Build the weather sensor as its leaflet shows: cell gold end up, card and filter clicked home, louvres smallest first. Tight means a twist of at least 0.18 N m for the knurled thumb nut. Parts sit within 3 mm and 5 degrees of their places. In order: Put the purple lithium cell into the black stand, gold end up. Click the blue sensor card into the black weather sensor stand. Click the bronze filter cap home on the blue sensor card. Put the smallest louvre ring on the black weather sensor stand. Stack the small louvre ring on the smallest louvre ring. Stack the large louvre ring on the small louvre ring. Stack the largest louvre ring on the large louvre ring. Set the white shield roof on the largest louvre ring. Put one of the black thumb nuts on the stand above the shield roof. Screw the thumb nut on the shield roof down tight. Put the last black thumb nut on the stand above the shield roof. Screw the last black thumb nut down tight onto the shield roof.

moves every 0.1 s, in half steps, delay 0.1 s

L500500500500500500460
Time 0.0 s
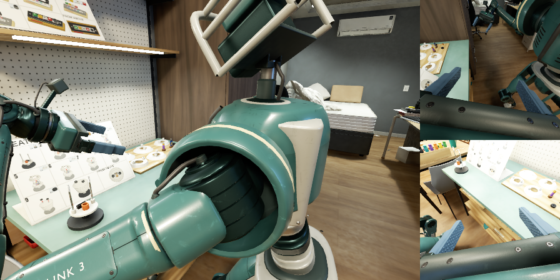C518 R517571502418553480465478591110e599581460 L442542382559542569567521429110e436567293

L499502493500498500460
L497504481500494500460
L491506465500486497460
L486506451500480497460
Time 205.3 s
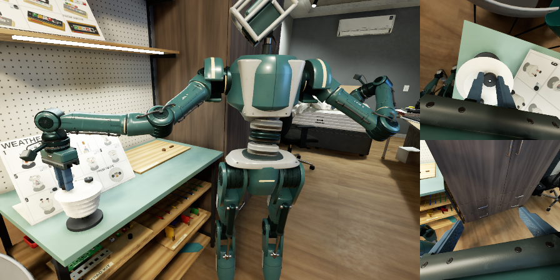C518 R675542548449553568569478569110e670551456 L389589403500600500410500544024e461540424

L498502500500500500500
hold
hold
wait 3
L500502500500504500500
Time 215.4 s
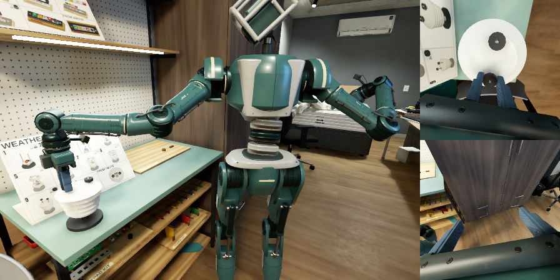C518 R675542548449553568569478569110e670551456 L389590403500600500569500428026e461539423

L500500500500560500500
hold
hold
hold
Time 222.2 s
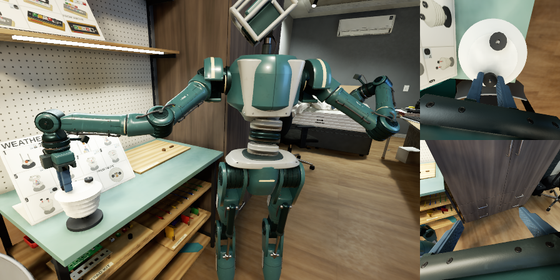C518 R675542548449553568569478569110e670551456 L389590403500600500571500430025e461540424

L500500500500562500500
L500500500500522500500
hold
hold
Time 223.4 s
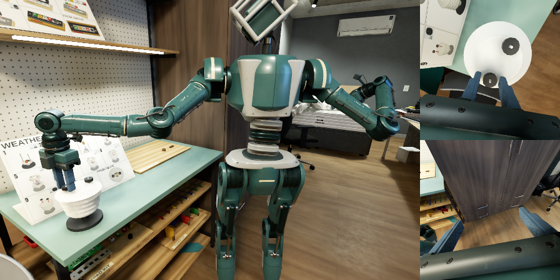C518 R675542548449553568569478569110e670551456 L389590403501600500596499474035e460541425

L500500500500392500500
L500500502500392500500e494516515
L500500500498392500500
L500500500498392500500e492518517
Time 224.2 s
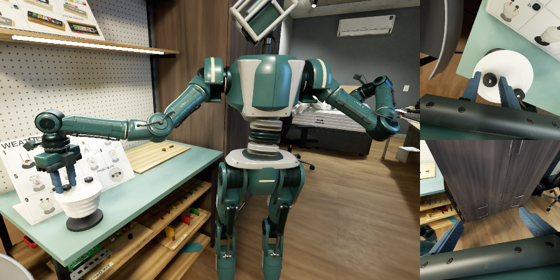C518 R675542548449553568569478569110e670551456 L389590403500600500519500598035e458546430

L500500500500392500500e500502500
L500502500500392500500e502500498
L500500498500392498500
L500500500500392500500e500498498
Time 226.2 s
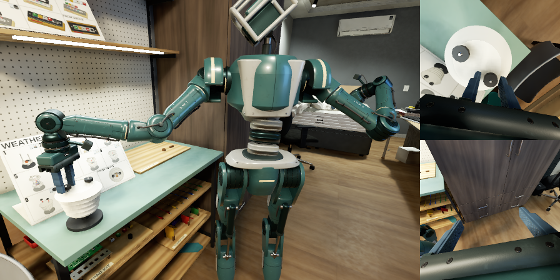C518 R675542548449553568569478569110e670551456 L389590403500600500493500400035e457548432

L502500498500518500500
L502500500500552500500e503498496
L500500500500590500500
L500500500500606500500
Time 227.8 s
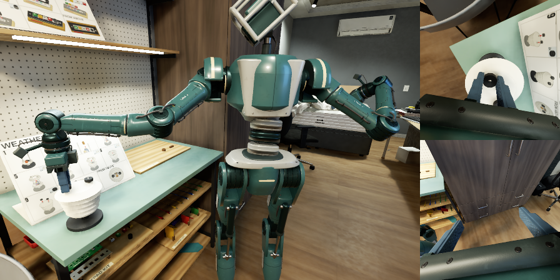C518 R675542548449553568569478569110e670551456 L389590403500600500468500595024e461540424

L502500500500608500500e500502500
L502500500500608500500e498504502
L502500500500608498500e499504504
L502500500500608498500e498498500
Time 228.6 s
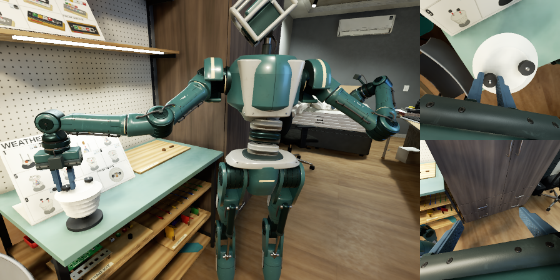C518 R675542548449553568569478569110e670551456 L389590403500600500597500525024e461540424

L502500498500608500500
L500500498500608500500e500496498
L502500498500610500500e498504502
L500500498500610500500
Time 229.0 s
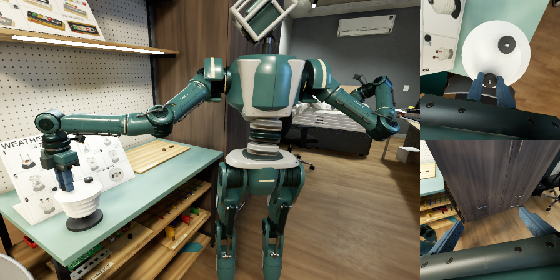C518 R675542548449553568569478569110e670551456 L389590403500600500584500446024e461539423

L500500498498600500500e503492494
L500500498498562500500
L500500498500522500500
hold
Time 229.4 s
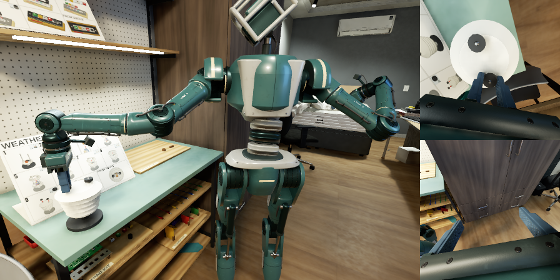C518 R675542548449553568569478569110e670551456 L389590403500600500540500408024e461538423

hold
L500500498500500500510
hold
L500500500
hold
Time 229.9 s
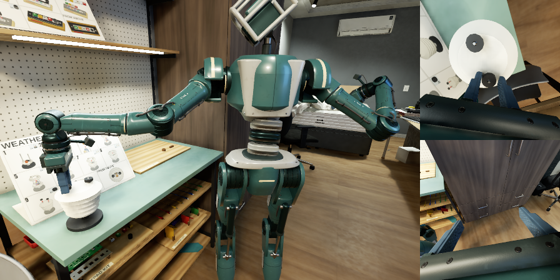C518 R675542548449553568569478569110e670551456 L389590402500600500539500408035e461538423

L500500502500498500500
L500500502500494500500
L500500500500482500500
L498500500500448500500
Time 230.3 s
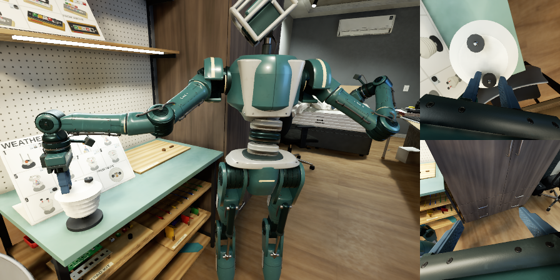C518 R675542548449553568569478569110e670551456 L389590403500600500541500409034e462538423

L498500500500412500500e495514511
L500500500500396500500
L502500500500392498500e496516513
L500500500500392498500
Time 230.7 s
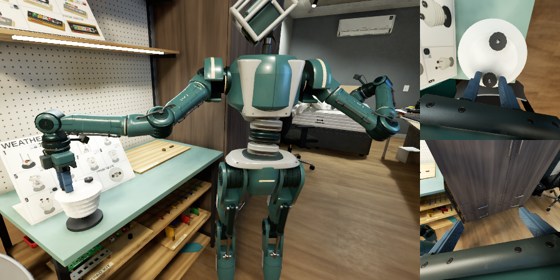C518 R675542548449553568569478569110e670551456 L389590403500600500584500446034e461540424

L500502502500392500500e494516513
L500500500498394500500
L500500500500394500500e494516515
L500500500500392500500
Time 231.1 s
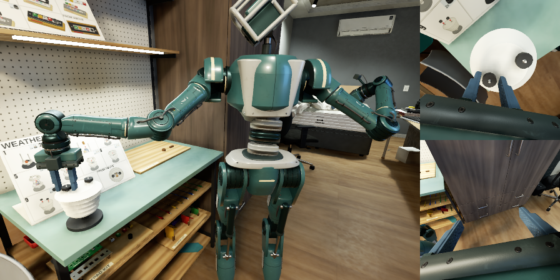C518 R675542548449553568569478569110e670551456 L389590403500600500597500524034e459543427

L500500502500392500500e492516515
L500500500498392500500e495510507
L498500500498392500500
L500500500500392500500e500500498
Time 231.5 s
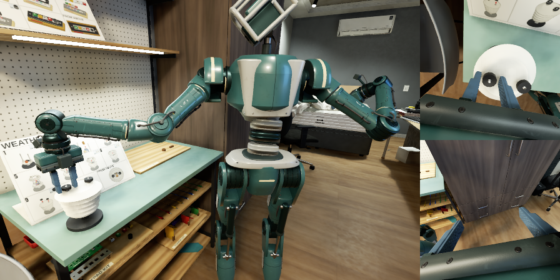C518 R675542548449553568569478569110e670551456 L389590403500600500549500587034e458546430

L500500500500392500500
L500500500500392500500e500500500
L500500502500392500500e502498498
L500500500500392500500
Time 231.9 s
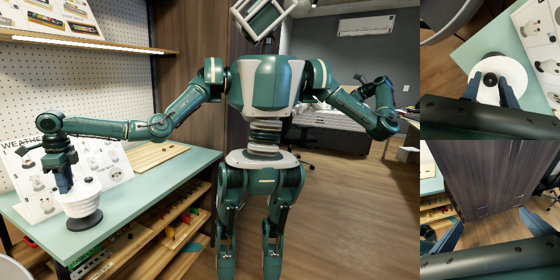C518 R675542548449553568569478569110e670551456 L389590403500600500470500595034e458547430

L500500498500392500500e500498498
L500500500500392500500
L500500500500392500500e502498498
L500500502500392500500
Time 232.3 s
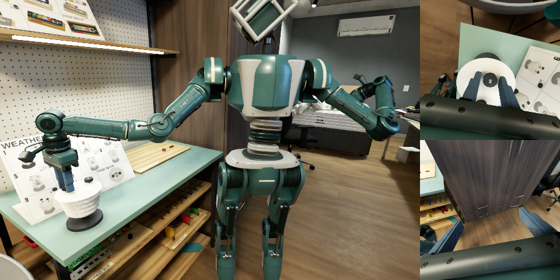C518 R675542548449553568569478569110e670551456 L389590402499600500410500543034e458547430

L500498498500392498500e500498500
L500500500500392500500e500498498
L500500500500392500500
L500500500500392500500e500498498
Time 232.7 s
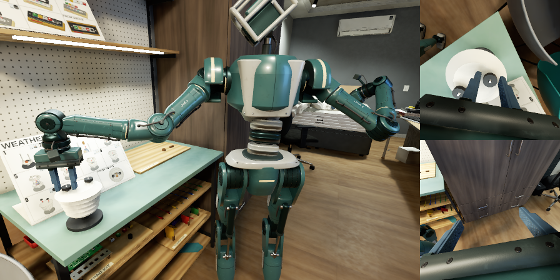C518 R675542548449553568569478569110e670551456 L389590402500600500407500463034e458547430

L500500500500400500500
L502500500500438500500
L500500502
hold
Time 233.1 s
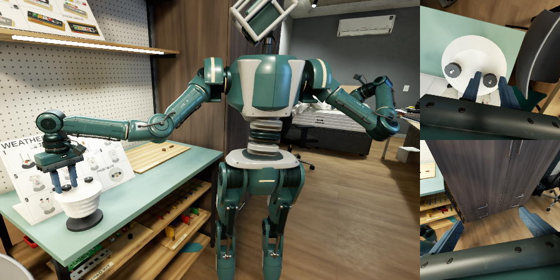C518 R675542548449553568569478569110e670551456 L389590403500600500450500413034e458547430

hold
L500500498500500500465
hold
hold
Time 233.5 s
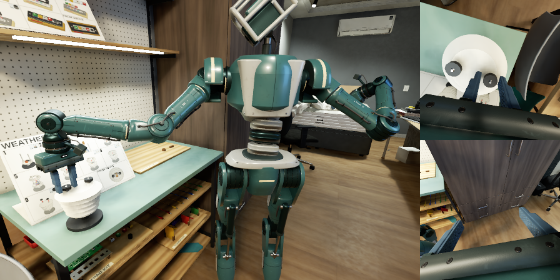C518 R675542548449553568569478569110e670551456 L389590403500600500451500413029e458547430

hold
L500500500500502500500
L500500500500506500500
L498500500500516500500
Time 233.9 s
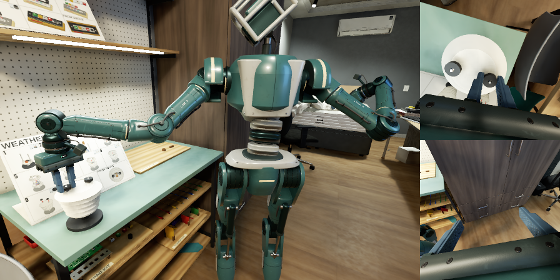C518 R675542548449553568569478569110e670551456 L389590402500600500451500413025e458547430

L498500498500552500500
L498500498500586500500
L498500500500602500500
L500500500500606500500e506488487
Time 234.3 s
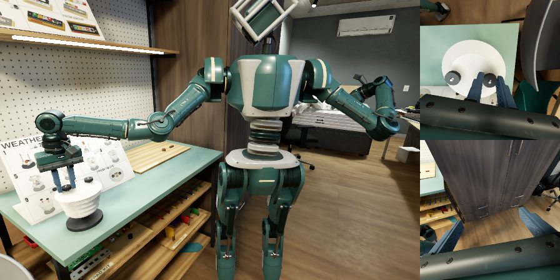C518 R675542548449553568569478569110e670551456 L389590402500600500423500436025e459545428

L500500500500604500500
L500498500500604500500
L500498500500604500500e505486489
L500498500500604500500
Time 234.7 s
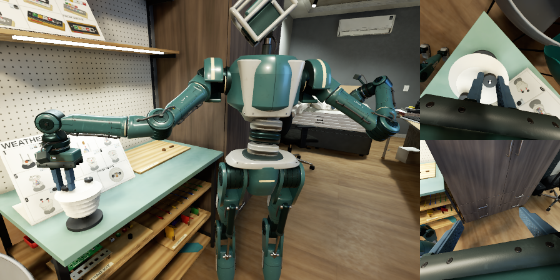C518 R675542548449553568569478569110e670551456 L389590402500600500401500510025e460541425

L500498500500604500500e501490494
L500498500500604500500e500498500
L502498500500604500500
L502498500500604500500e500498498
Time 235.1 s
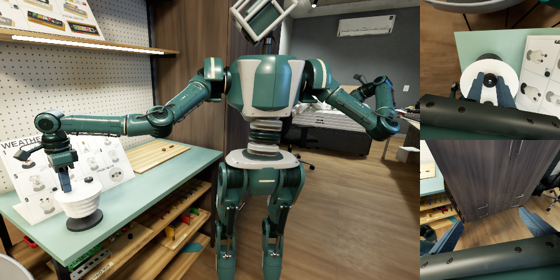C518 R675542548449553568569478569110e670551456 L389590402500600500438500578025e461540424

L502498500500604500500e498504502
L502498500500604500500e498502500
L502498498500604500500e498500500
L502500498500606500500
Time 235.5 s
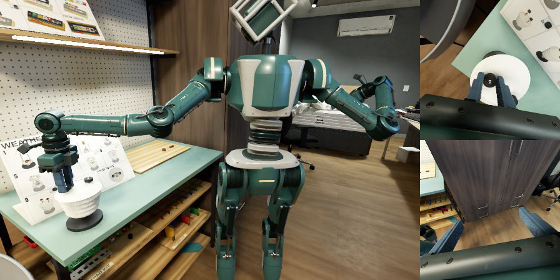C518 R675542548449553568569478569110e670551456 L389590403500600500511500599025e461540424

L502500498500604500500e496500501
L502500498500604498500e497504504
L500502498500604498500
L500502498500604500500e498500500
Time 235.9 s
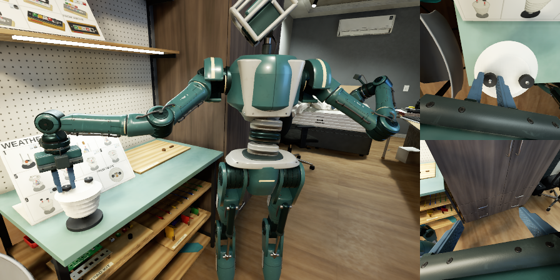C518 R675542548449553568569478569110e670551456 L389590403500600500579500562024e461540424

L500502498500606500500
L500502498500602500500e501504504
L500502498500586500500
L500502498500568500500e502500500
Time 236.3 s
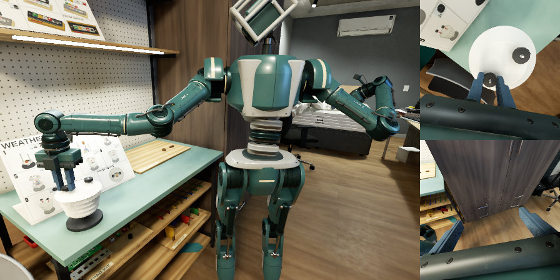C518 R675542548449553568569478569110e670551456 L389590403500600500599500489024e460539424

L502502498500554500500
L500502498500542500500
L500502498500534500500
L500502498498524500500
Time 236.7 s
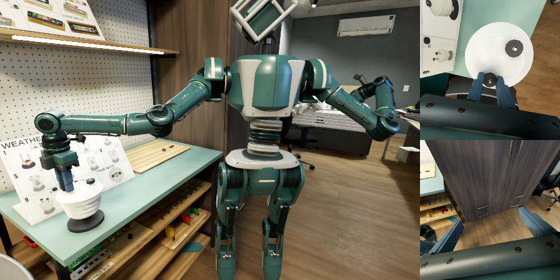C518 R675542548449553568569478569110e670551456 L389590403501600501586500449024e461539423

L500502498498514500500
hold
hold
hold
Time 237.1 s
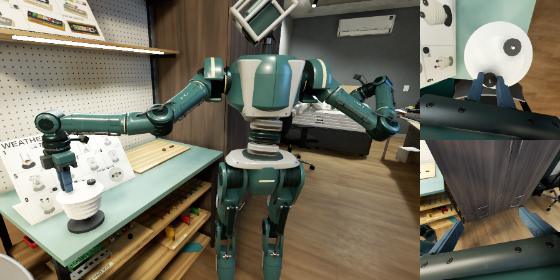C518 R675542548449553568569478569110e670551456 L389590403500600500580500439024e461538423

hold
hold
hold
L498504498
hold
L500506498
L500508498
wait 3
L500510500
L502510502500502500500
L502510504500510500500
L502510504500520500500
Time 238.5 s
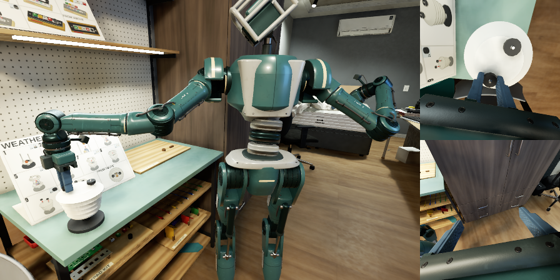C518 R675542548449553568569478569110e670551456 L389590403500600500579500439024e461538423

L502510502500526498500e500504502
L502510502502528498500e499506504
L502510502502520498500
L502510502502512498500
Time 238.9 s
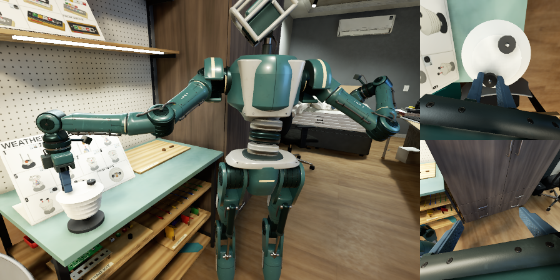C518 R675542548449553568569478569110e670551456 L389590403500600499568500427025e462538423

L500508502500508498500
L500508502500506500500
L500508502500508500500
hold
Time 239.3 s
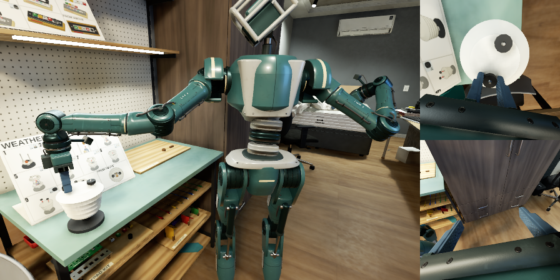C518 R675542548449553568569478569110e670551456 L389590403500600499563499423025e462538422

L500508502502504498500
hold
hold
L500506502500502500540
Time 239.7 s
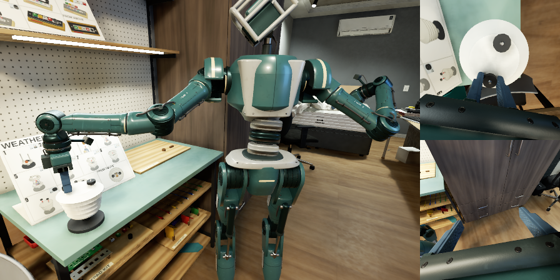C518 R675542548449553568569478569110e670551456 L390590403500600500561499421025e461538422

L500504502500502500540
L500504502500500500540
L500498502500500500536
hold
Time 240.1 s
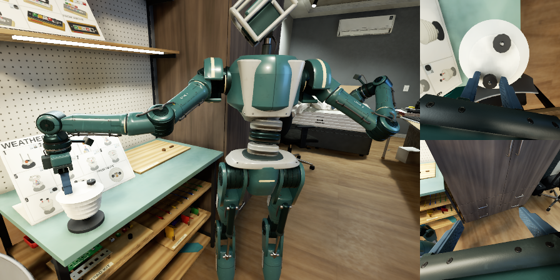C518 R675542548449553568569478569110e670551456 L390591403500600499561499420043e462538422

L500496500
L498488500
L500476502
L507464511498494502500
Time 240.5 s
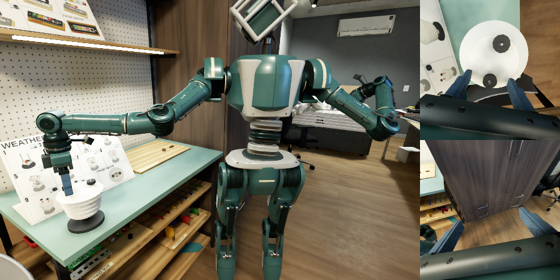C518 R675542548449553568569478569110e670551456 L390590403500600499560499420070e462538422

L519458522497488504500
L537468540495482509500e555528485
L551478554493480509500
L555466549497492504500
